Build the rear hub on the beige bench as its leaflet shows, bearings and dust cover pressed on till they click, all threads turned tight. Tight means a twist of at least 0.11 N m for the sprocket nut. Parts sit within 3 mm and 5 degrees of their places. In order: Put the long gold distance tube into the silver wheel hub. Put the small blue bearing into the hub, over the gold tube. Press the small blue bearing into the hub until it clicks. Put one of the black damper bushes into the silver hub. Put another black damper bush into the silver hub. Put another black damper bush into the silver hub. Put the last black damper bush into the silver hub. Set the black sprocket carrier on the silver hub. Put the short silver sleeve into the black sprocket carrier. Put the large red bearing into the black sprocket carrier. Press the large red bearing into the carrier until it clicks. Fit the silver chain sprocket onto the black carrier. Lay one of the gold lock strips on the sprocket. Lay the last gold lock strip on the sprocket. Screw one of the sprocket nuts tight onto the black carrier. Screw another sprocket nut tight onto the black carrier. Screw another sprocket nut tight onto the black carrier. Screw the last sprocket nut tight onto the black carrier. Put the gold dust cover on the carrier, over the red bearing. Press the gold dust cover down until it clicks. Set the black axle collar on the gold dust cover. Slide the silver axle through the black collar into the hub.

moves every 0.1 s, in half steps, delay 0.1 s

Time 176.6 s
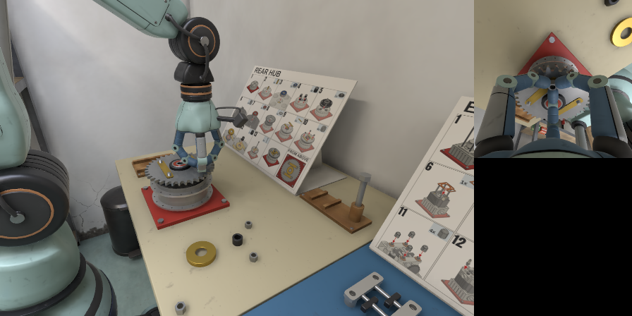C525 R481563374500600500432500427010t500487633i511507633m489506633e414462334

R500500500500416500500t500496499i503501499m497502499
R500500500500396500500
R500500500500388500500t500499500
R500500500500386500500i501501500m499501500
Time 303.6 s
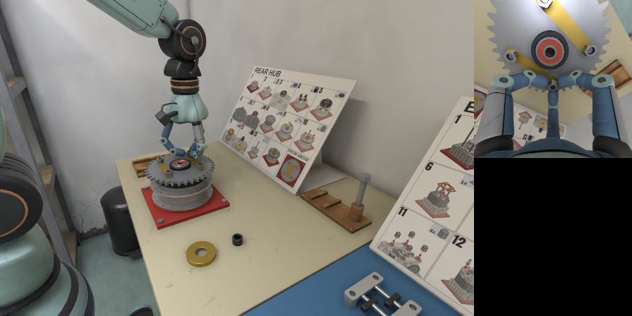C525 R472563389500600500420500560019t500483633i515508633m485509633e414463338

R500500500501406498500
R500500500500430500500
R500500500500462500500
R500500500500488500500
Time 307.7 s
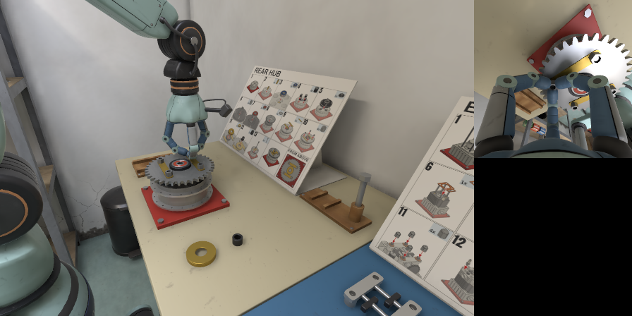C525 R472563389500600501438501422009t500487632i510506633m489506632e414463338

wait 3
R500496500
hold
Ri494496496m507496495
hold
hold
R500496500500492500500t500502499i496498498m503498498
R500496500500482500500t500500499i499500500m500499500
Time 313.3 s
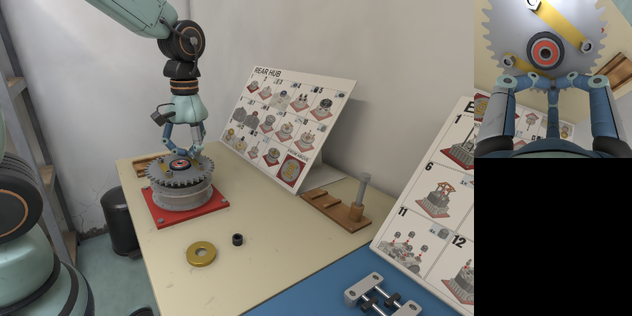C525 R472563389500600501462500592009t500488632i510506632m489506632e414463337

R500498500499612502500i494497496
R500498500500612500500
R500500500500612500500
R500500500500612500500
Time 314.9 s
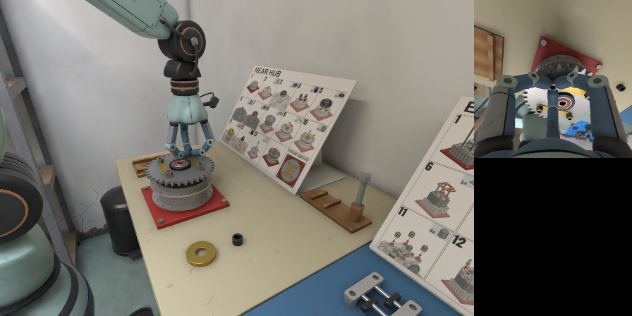C525 R472563390500600501518500402009t500488632i511506632m489506632e414463338

R500498500500608500500
R500498500500590500500
R500498500499570502500
R499498502499540502500
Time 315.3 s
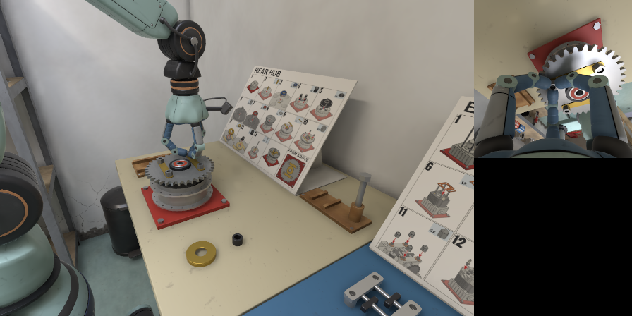C525 R472563389500600501448501415009t500488632i511506632m489506632e414463338

R499498502500514500500
hold
hold
R500498500500492500500t500502499i497498498m503498498
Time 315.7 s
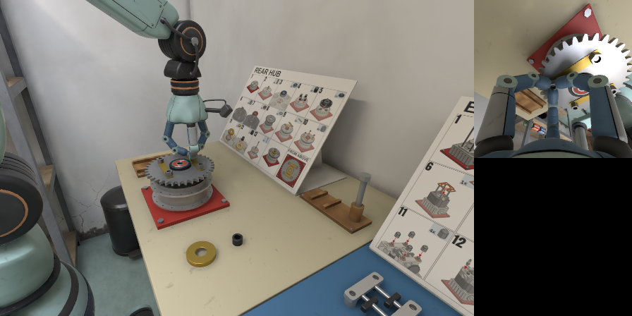C525 R472563390500600501438500422009t500488632i511506632m489506632e414463338

R500498500500480500500t500499500i499500500m501500500
R500498500500462500500t500498500i502501500m498501500
R500500500500440500500t500496500i503502500m497502500
R500500500500416500500i503501499
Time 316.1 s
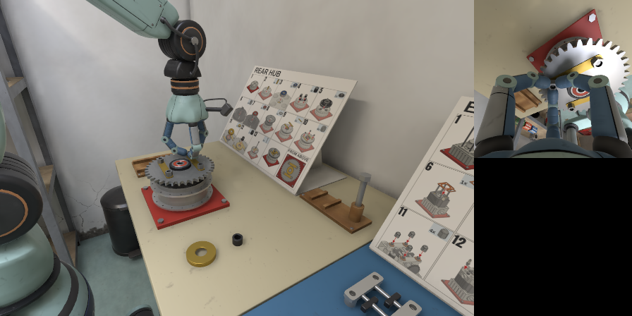C525 R472563389500600500456500410012t500486632i512507633m488507633e414463338

R500500500501398498500
R500500500501388498500i502501500
R500500500500386500500
R500500500500384500500
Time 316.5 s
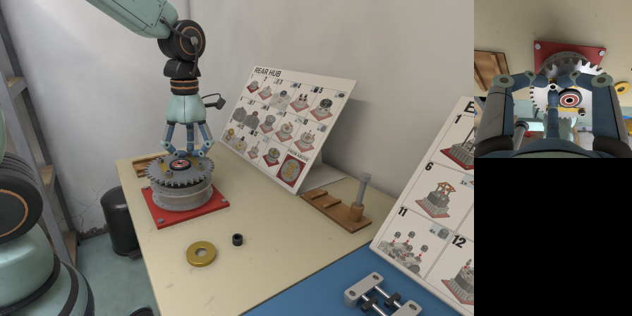C525 R472563389500600500531500405017t500483632i515508632m486508633e414463338

R500500500500386500500m499500500
R498500499500386500500t500499500
R500500500500388500500
R500500500502386501500
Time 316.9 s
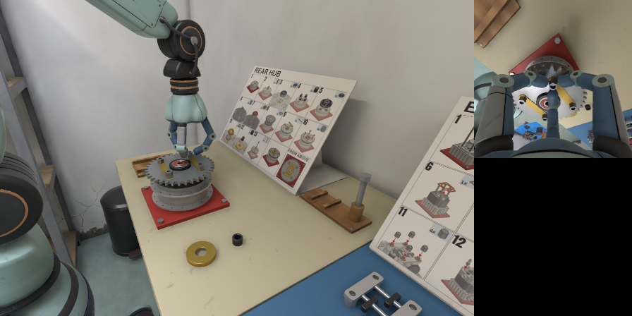C525 R472563389500600500592500462019t500483632i515508632m485508633e414463338

R500500500502386501500
R500500500500384500500
R500500500500384500500
R500500500500384500500
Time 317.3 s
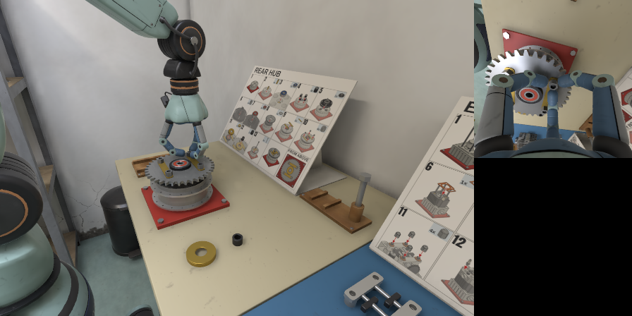C525 R472563389500600500589500545019t500482632i515508632m485508633e414463338

R500500500500386500500
R500500500500386500500
R500500500500386500500
R500500500500386500500
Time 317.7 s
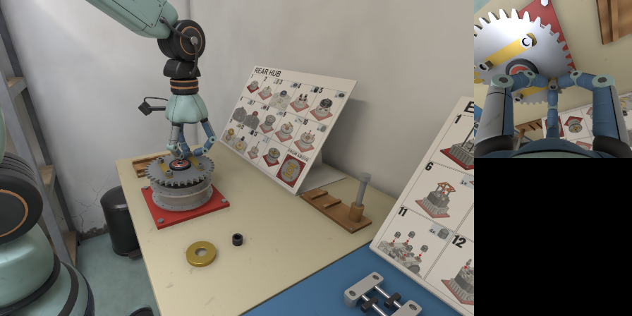C525 R472563389500600500534500594019t500482632i515508632m485508633e414463338

R500500500500384500500
R500500500500388500500
R500500500500386500500
R500500500500384500500
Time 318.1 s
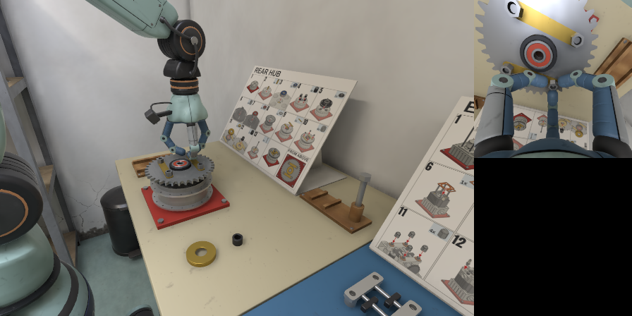C525 R472563389500600500442500582019t500482632i515508632m485508633e414463338

R500500500502388501500
R500500500502408501500
R500500500501430498500
R500500500501462498500
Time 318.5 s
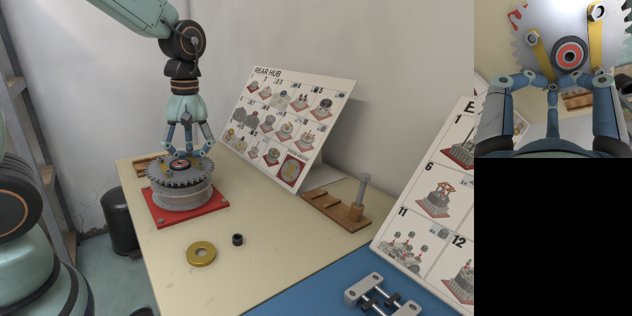C525 R472563389500600500402500520019t500482632i515508632m485508633e414463338

R500500500500486500500
hold
hold
R500500500500506500500t500505500i496498500m505498500
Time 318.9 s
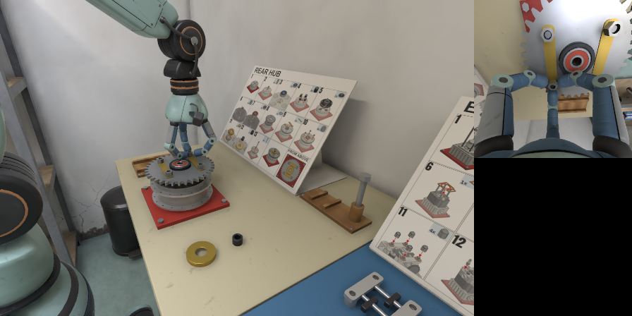C525 R472563389500600500400500508019t500482632i515508632m485508633e414463338

R500500500500510500500
R500500500500518500500t500505500i496498500
R500500500500528500500t500504500i496498500m505497500
R500500500500548500500t500500499i499500499m501499499
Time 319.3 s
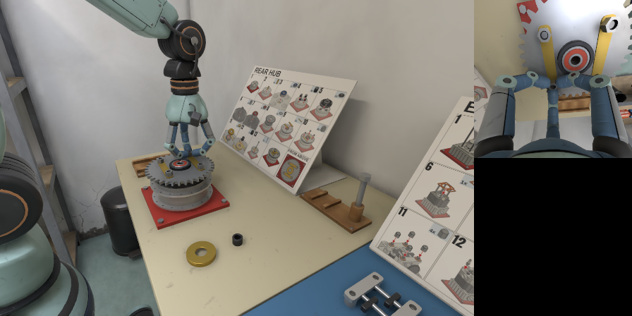C525 R472563390500600501402500519011t500487633i512507633m489507633e414463338

R500500500500570500500t500501498i496498497m504497497
R500500500500590500500t500504497i494497495m506496494
R500500500499604502500t500505497i493496495m507495494
R500500500499612502500
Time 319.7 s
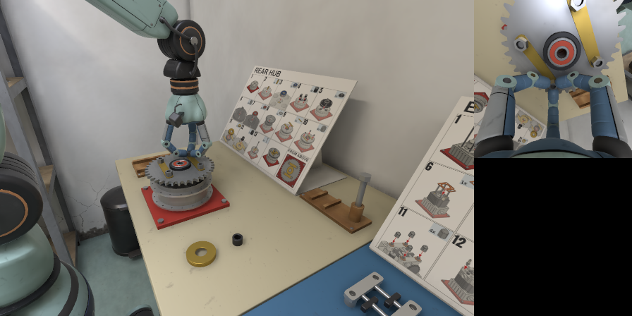C525 R472563390500600501427500568009t500487632i511506632m490506632e414463338

R500500500500614500500
R500498500498612499500
R500498500500612500500m506496496
R500500500500612500500
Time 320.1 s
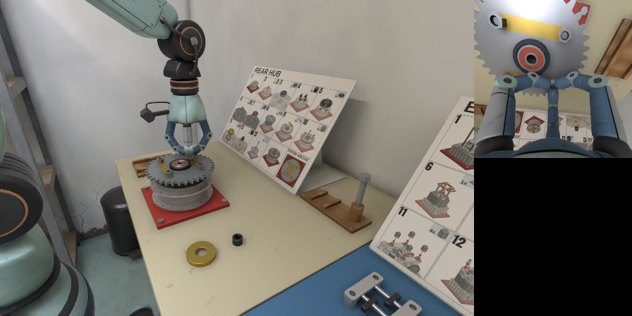C525 R472563390500600500503500600009t500487632i511506632m490506632e414463338

R498498499500612500500
R500498500500612500500
R500500500500610500500
R500500500500612500500
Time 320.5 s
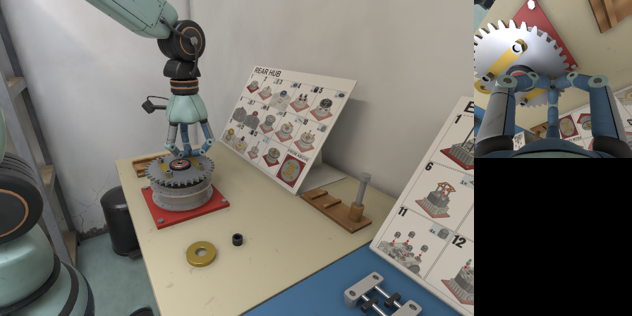C525 R472563390500600500576500565009t500487632i511506632m489506632e414463338

R500498500500614500500
R500498500500612500500
R500498500500612500500
R500498500500612500500
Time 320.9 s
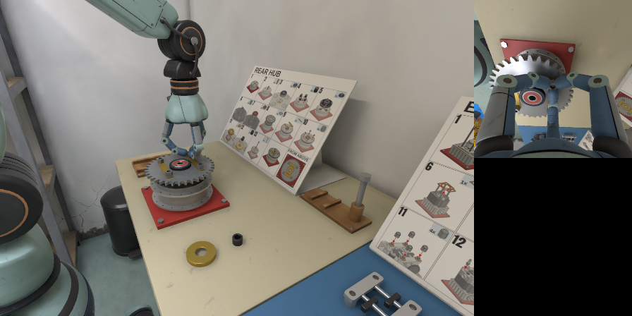C525 R472563389500600500599500487009t500487632i511506632m489506632e414463338

R500498500500612500500
R500498500500612500500
R500498500500614500500
R500498500500610500500
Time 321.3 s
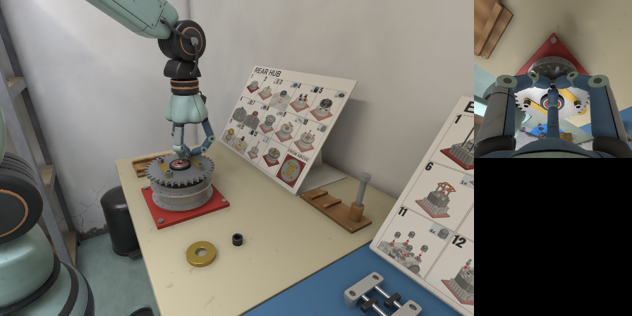C525 R472563389500600500556500417009t500487632i511506632m489506632e414463338

R500498500500610500500
R500498500500612500500
R500498500500610500500
R500498500498592499500
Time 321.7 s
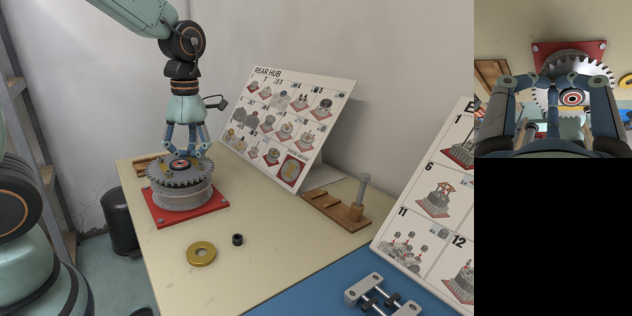C525 R472563389500600501476501403009t500487632i511506632m489506632e414463338

R500498500497570500500
R500498500500540500500
hold
hold
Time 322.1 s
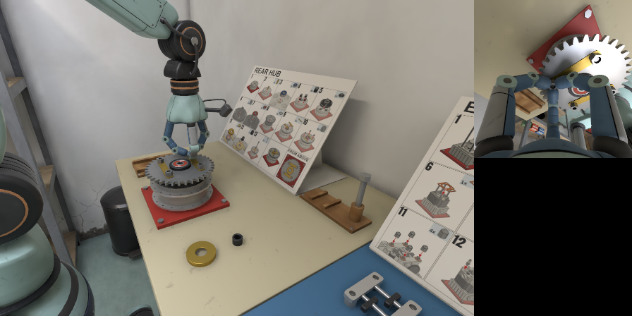C525 R472563389500600501437501422009t500487632i511506632m489506633e414463338

hold
hold
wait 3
R500496500500492500500t500502498i497498498m503498497
R500496500500482500500t500501500i499500500m501500500
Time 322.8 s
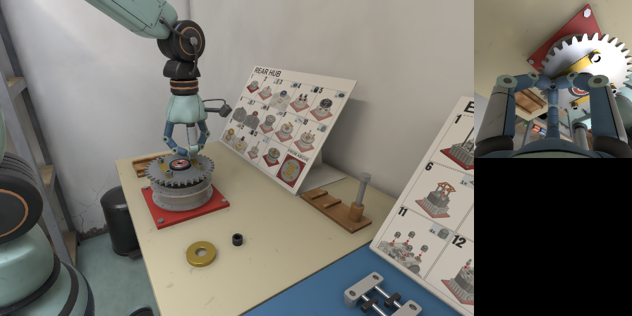C525 R472563389500600501438501421009t500487632i511506632m489506633e414463337

R500498500500462500500t500498500i502501500m498501500
R500500500500442500500t500496500i504502500m497502500
R500500500500416500500
R500500500500396500500i502501500
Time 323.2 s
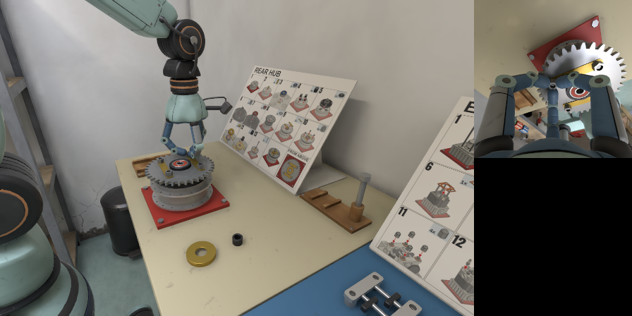C525 R472563389500600500469501405015t500484632i513507632m487507633e414463337

R500500500500388500500m498501500
R500500500500386500500
R500500500500386500500i501501500
R500500500500384500500
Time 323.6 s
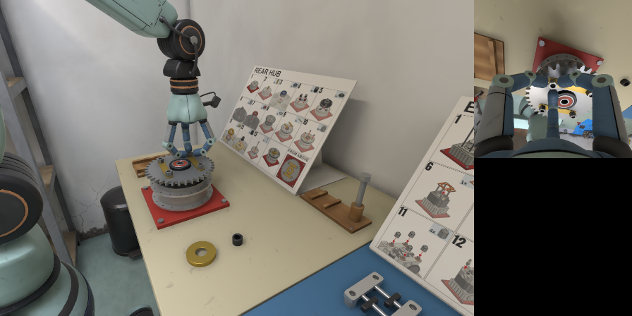C525 R472563389500600500551500414018t500483632i514508632m485509633e414463337

R500500500500386500500
R500500500500386500500
R500500500502386501500
R500500500502384501500
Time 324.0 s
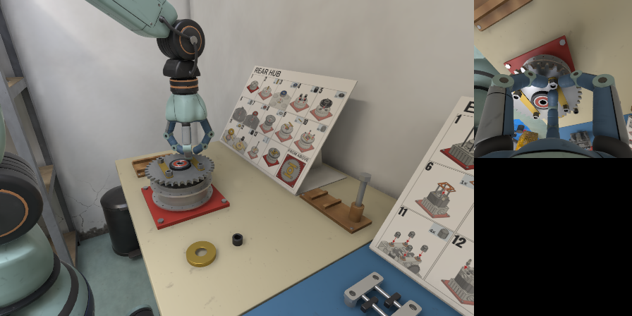C525 R472563390501600500598500482019t500483632i515509632m485509633e414463337

R500500500500384500500
R500500500500386500500
R500500500500384500500
R500500500500386500500
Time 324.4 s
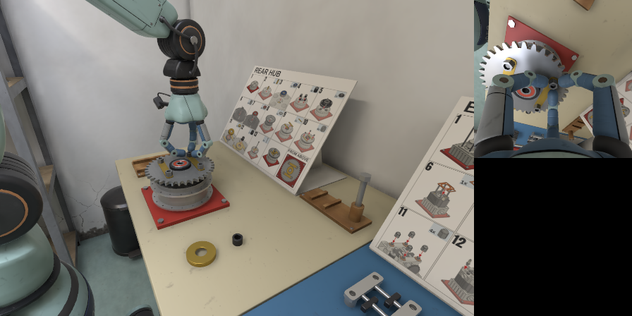C525 R472563390500600501577500564019t500483632i515509632m485509633e414463338

R500500500500386500500
R500500500500384500500
R500500500500386500500
R500500500500384500500
